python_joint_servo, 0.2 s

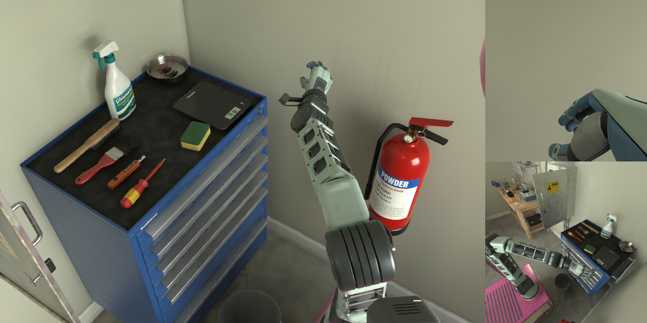R joints 78 -22 33 122 55 -21 -6, 642 -418 1210, 67 -59 -45, -17 -71 68, 26, tips 12 20 105, 18 58 106, 3 59 106, -10 59 102, -23 61 92. Camera 127 581 2036, 41 -55 -73, -82 -57 -3
arm.servo_j([1.368, -0.387, 0.573, 2.125, 0.952, -0.368, -0.101])
arm.gripper.move(0.026)
arm.move_thumb(0.012, 0.020, 0.105)
arm.move_index(0.018, 0.058, 0.106)
arm.move_middle(0.003, 0.059, 0.106)
arm.move_ring(-0.010, 0.059, 0.102)
arm.move_little(-0.023, 0.061, 0.092)

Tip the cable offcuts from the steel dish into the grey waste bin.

arm.servo_j([1.208, -0.274, 0.489, 2.079, 0.725, -0.352, 0.011])
arm.move_index(0.018, 0.059, 0.106)
arm.move_middle(0.003, 0.058, 0.105)
